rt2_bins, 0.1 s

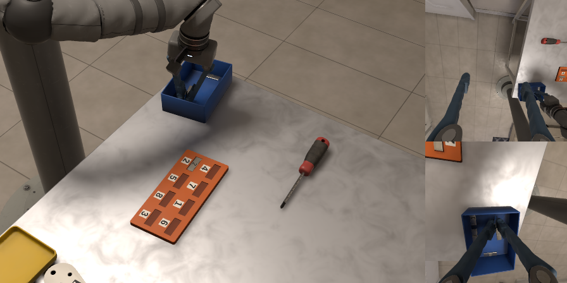R 445 164 833, -12 -8 -99, -81 -57 14, 2. L 540 501 1101, 0 0 -100, 21 -98 0, 124. Camera 1371 -518 1886, -53 44 -73, 65 76 -2

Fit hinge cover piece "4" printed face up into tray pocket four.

0 137 124 139 128 124 147 255 128 128 128 128 128 128 0
